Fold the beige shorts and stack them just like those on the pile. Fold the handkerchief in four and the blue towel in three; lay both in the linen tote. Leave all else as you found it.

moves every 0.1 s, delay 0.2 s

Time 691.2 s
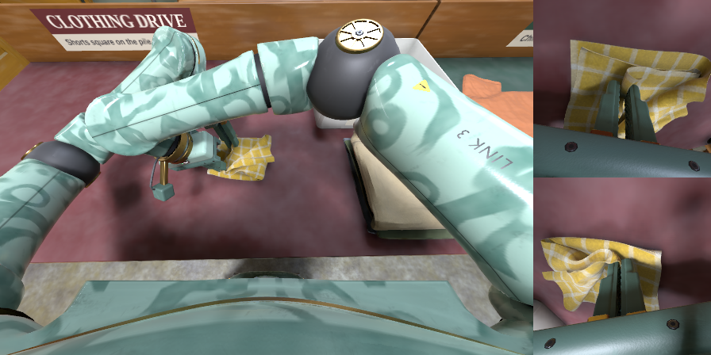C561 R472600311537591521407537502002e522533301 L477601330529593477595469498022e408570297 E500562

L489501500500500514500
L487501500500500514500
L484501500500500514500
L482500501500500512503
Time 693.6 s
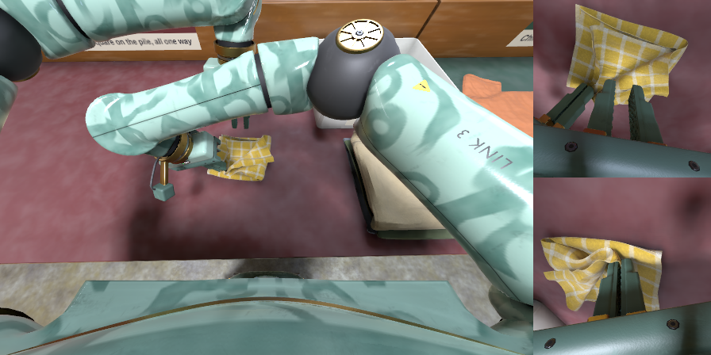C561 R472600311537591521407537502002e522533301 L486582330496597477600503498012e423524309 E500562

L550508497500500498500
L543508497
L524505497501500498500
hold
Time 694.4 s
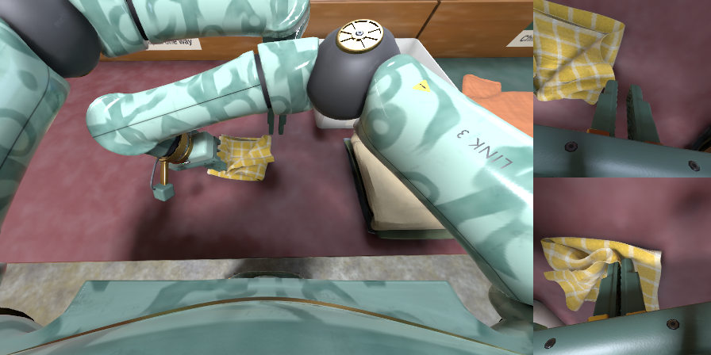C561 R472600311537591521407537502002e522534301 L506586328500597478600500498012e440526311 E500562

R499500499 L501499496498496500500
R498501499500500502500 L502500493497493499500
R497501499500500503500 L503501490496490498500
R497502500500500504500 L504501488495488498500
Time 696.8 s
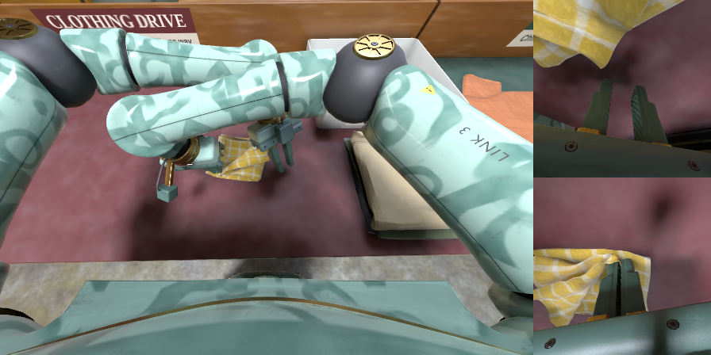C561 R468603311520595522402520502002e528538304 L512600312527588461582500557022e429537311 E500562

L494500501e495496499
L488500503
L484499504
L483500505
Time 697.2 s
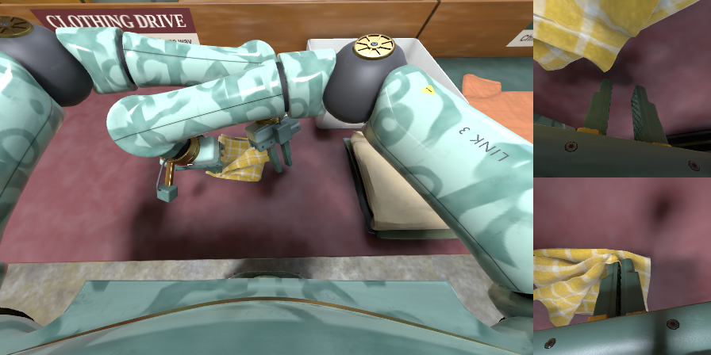C561 R468603311520595522402520502002e528538304 L510600313527588461582500557022e427536311 E500562

L483500506
L483500507
L482500508
L481500509
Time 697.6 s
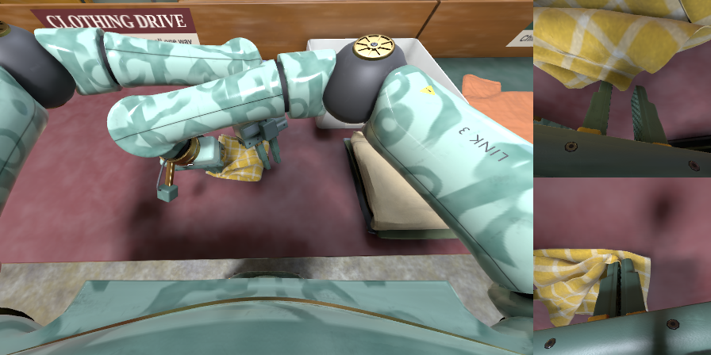C561 R468603311520595522402520502002e528538304 L502600316527588461582500557022e422537310 E500562

L481500511
L481500512
L480500513
L479500513
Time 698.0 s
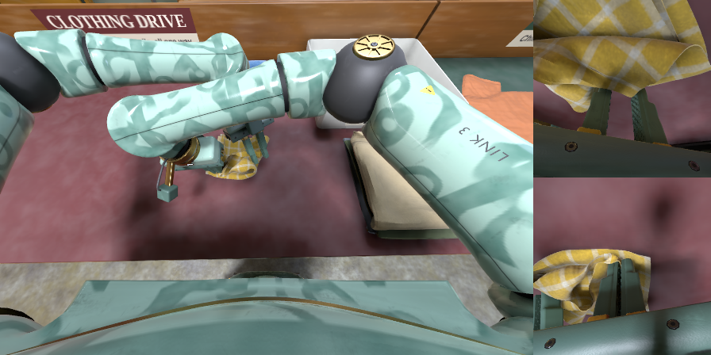C561 R468603311520595522402520502002e528538304 L494601320527588461582500558022e416537308 E500562

L479500513e491497497
L478500513
L476500514
L475500513
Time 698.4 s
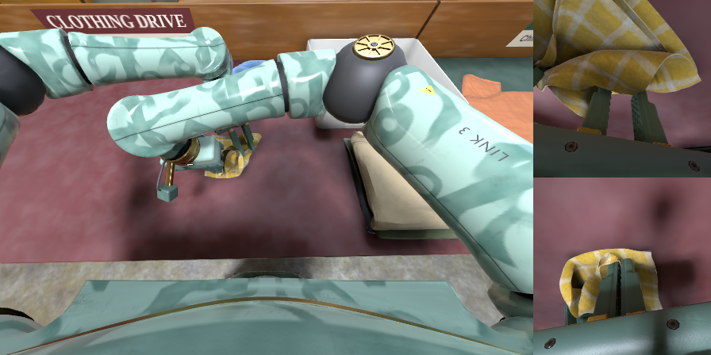C561 R468603311520595522402520502002e528538304 L485601326527588461582500557022e412537307 E500562

L474500514
L474500514
L474500514
L475500514
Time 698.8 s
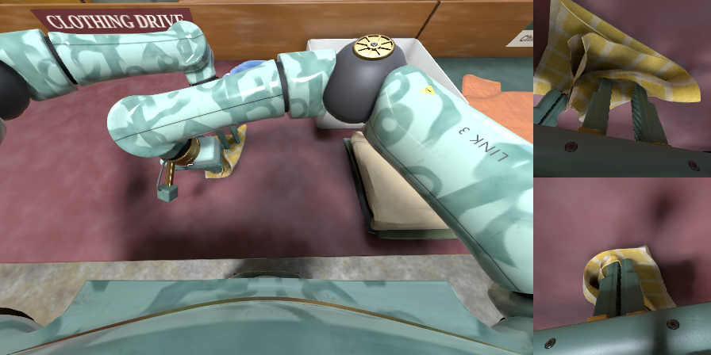C561 R468603311520595522402520502002e528538304 L473601333527588461582500557022e407538305 E500562

L477500513
L480499512
L484496510
L488493509
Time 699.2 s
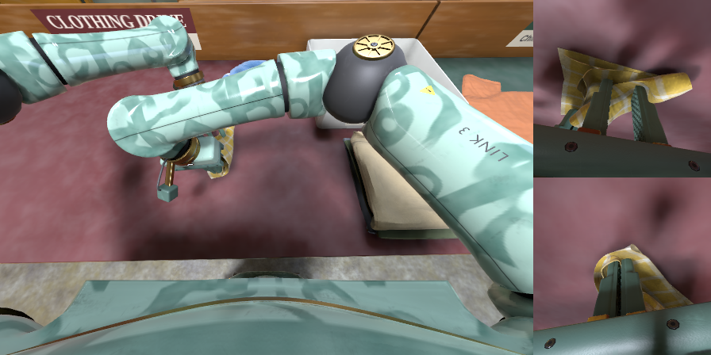C561 R468603311520595522402520502002e528538304 L463601339527588461582500557022e405538304 E500562

L491484507
L494476506e501483500
L497474503e501482500
L502478500
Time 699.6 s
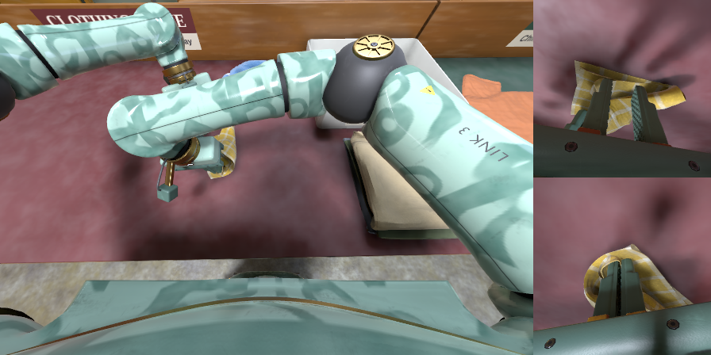C561 R468603311520595522402520502002e528538304 L460595342527588462582500558022e404535304 E500562

L506481499
L509482499
L511484499
L513486499e507500504
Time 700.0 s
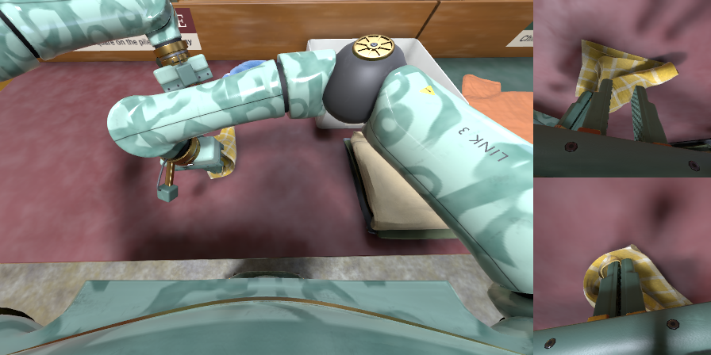C561 R468603311520595522402520502002e528538304 L463586342527588462582500557022e405530304 E500562

L514487499
L514489498
L510492498
L504497499
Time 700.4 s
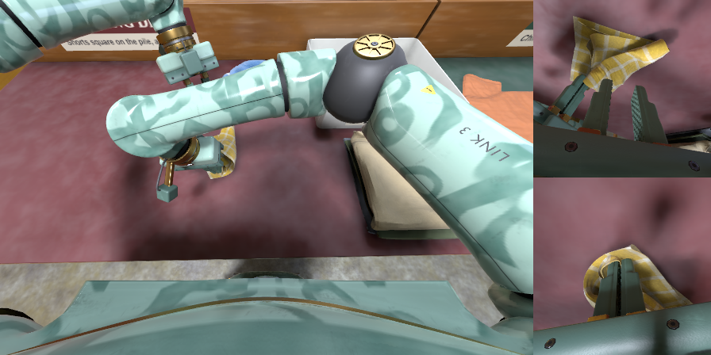C561 R468603311520595522402520502002e528538304 L468580341527588461582500557022e408529305 E500562

R500500500
hold
hold
R503493499
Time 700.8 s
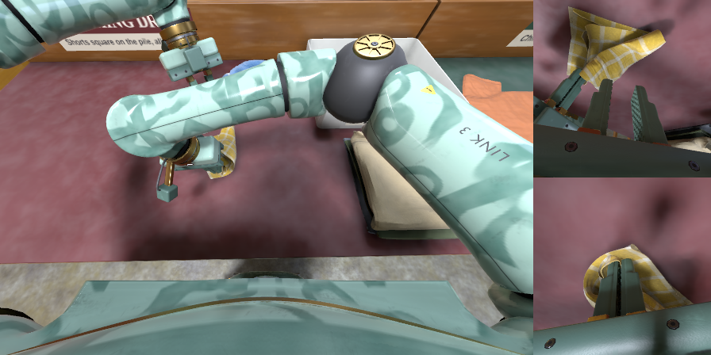C561 R468603311520595522402520502002e528538304 L469580342527588461582500557022e409528305 E500562

R506486499
R509482499
R509481499500500501500
R510481499e513489504
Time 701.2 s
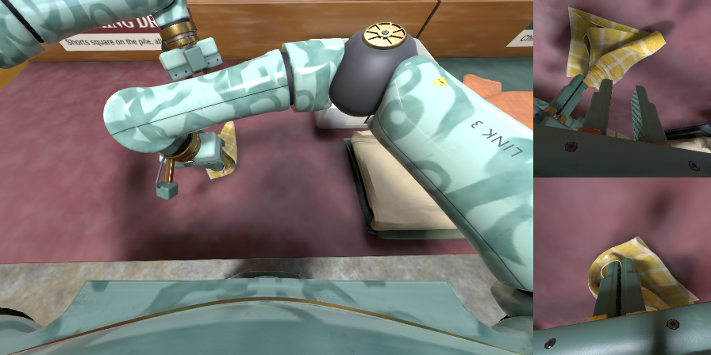C561 R470598311520595522402520502002e531534305 L468580342527588461582500557022e409528305 E500562

R511480499500500501500
R513480498500500501500
R515479498500501502500
R516478498500501502500
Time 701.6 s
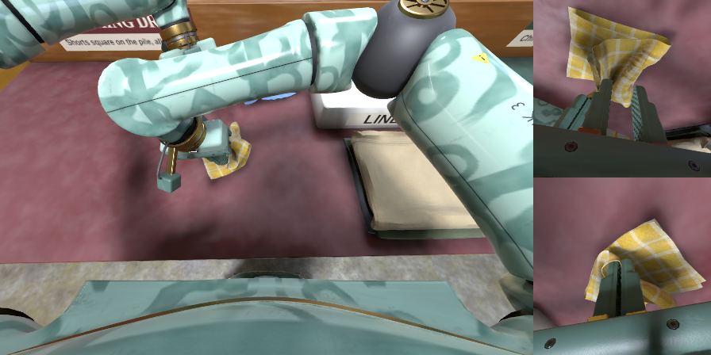C561 R475590311518596522402518502002e537528307 L468581342527588461582500557022e409528305 E500562

R517476499500500503500
R519475498500500503500e526486503
R521475498500500503500
R523479498500500504500
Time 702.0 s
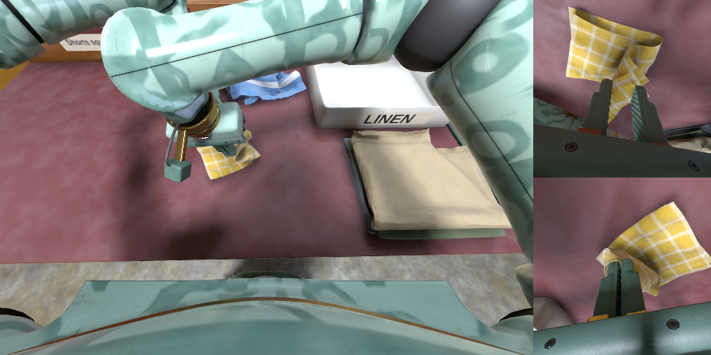C561 R483579310513597522401513502002e546521308 L468580342527588461582500557022e409528305 E500562

R524483498500500505500
R527490498500500505500
R528496498500500505500
R530502498500500505500e539512500
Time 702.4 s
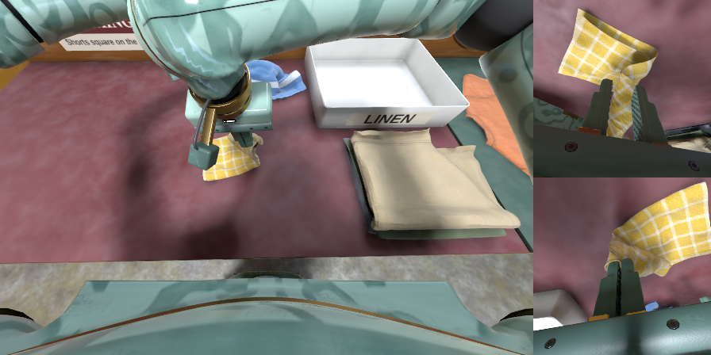C561 R493573309507597523400506502002e560518308 L468580342527588461582500557022e409528305 E500562

R532504498499500505500e542516498
R532505498499500506500e542516495
R530506497500500506500e541518493
R527510498500500505500
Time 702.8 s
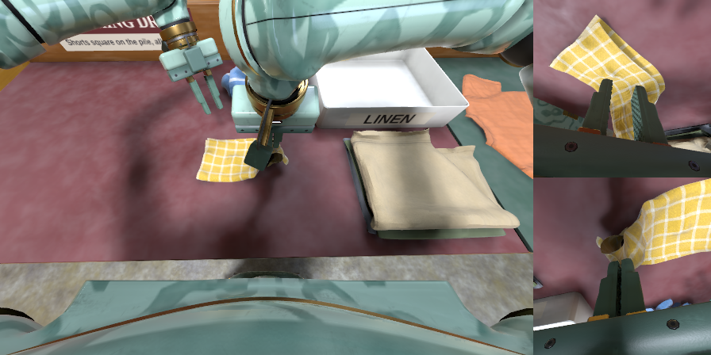C561 R506575309498597522400498502002e578523307 L468581342527588461582500557022e409529305 E500562

R524513499500500504500
R521517498500501505500
R520520498500500505500
R518521499500500504500
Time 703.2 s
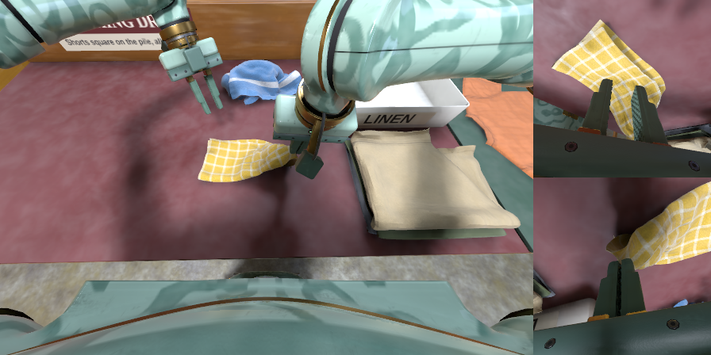C561 R516580308491597522401490502002e593533303 L468580342527588461582500557022e409528305 E500562

R517521499500500504500
R515520498501500504500
R514518498501500504500
R513516499500500504500
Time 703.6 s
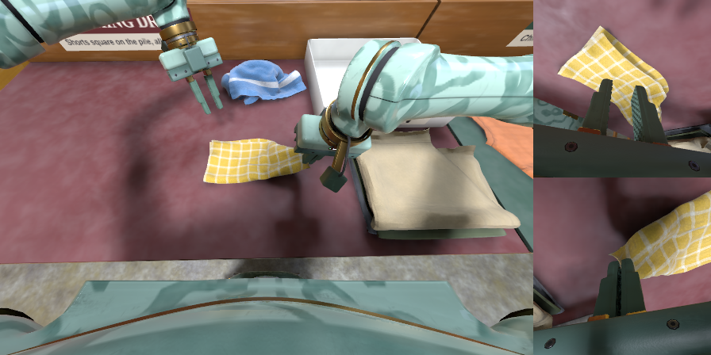C561 R523589308484596523401483502002e604543296 L468580342527588461582500557022e409528305 E500562

R512515499500500504500
R510515499500500504500
R508513499500500503500
R505508499500500502500
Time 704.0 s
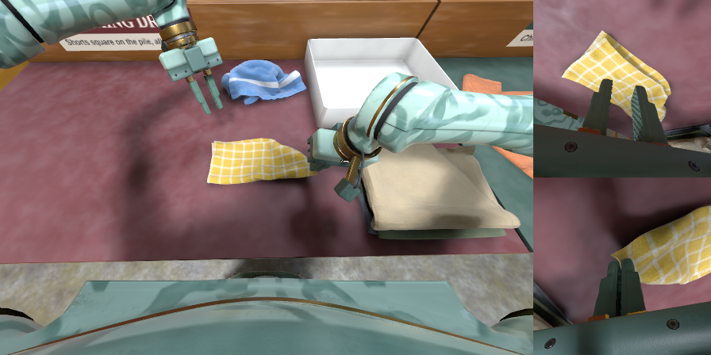C561 R528596307479595523403478502002e612551289 L468580342527588461582500557022e409528305 E500562

hold
hold
R500499500
R500498500
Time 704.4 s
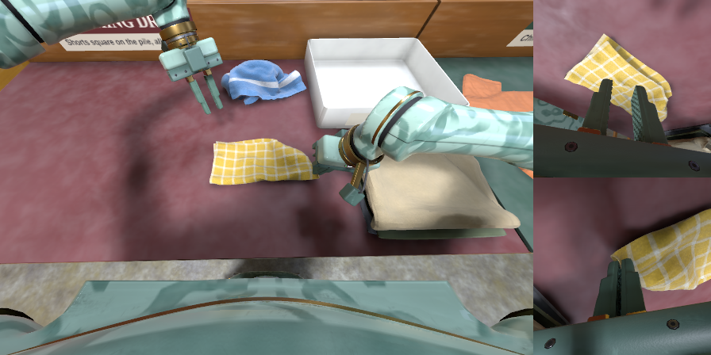C561 R530598307477595523403476502002e614553286 L468580342527588461582500557022e409528305 E500562

R499493501501501499500
R497487502502501498500e493494508
R495483504502500498500
R495481505502500498500
R494480506503501497500
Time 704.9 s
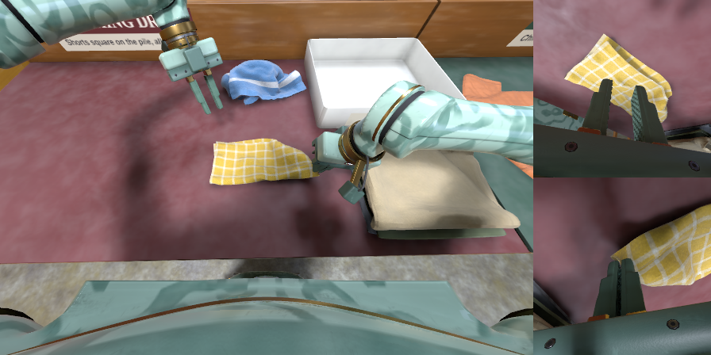C561 R529595308479595525403478502002e612551289 L468580342527588461582500557022e409528305 E500562

R494479507503501497500
R493478508503501497500
R492478509503501497500
R492480510504500496500
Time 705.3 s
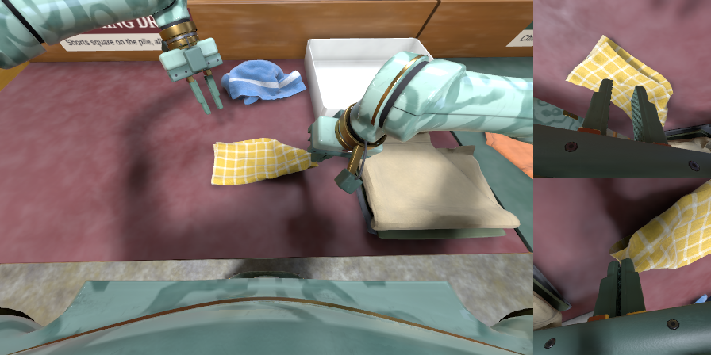C561 R527586311483594528402482502002e607543294 L468581342527588461582500557022e409528305 E500562

R491481510504500497500
R492483510504501497500
R492484510504501497500
R492487509503500498500
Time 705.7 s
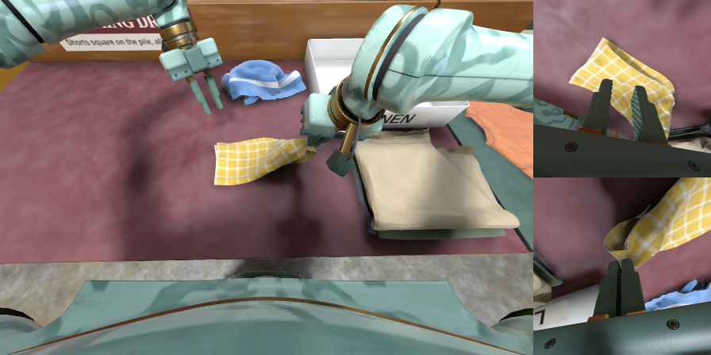C561 R523578316488593533401486502002e601534299 L468581342527588461582500557022e409528305 E500562

R493489507503500499500
R497493504502500499500
R499497501
hold
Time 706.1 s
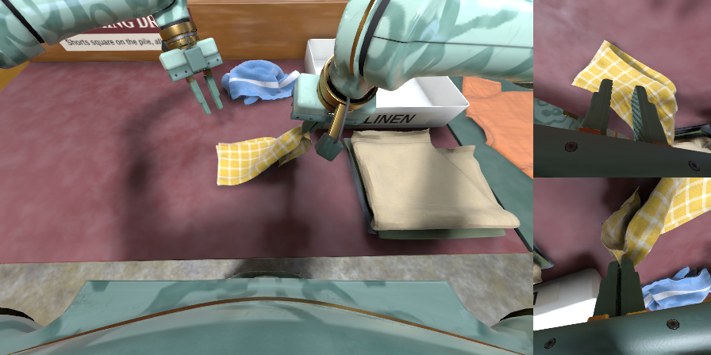C561 R520573319491592538401489502002e597530301 L468581342527588461582500557022e409528305 E500562

hold
hold
R502507495498500500500 L500500498502503501528
R504514491497500500500e505515499 L501501498504505502500
R506519489496499500500e506518498 L501501497505507502500
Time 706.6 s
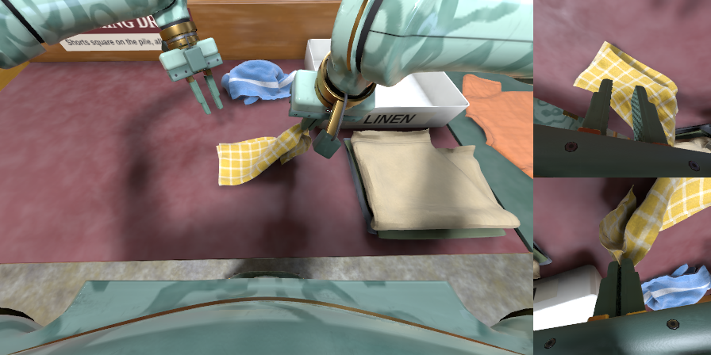C561 R520573319491592538401490502002e597531301 L468581342527588462582500557022e409528305 E500562

R506521488495499500500 L501502497505508502500
R505524487494500500500 L501502496505509502500
R506525486495500500500 L501502496506509502500
R507526486495499501500 L501502495507511502500
